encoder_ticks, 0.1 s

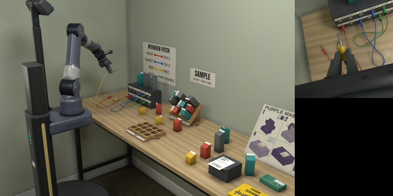R joints -36 25 89 -27 42 53, 519 253 274, 53 1 -85, -1 -100 -1, 13. Torso joints 533. Base. Camera -782 -1911 884, 58 75 -31, 79 -61 -1
1636,2337,3059,1740,2528,2654,13,533,0,0,2048

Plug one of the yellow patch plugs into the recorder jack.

1685,2405,3041,1790,2494,2585,0,533,0,0,2048
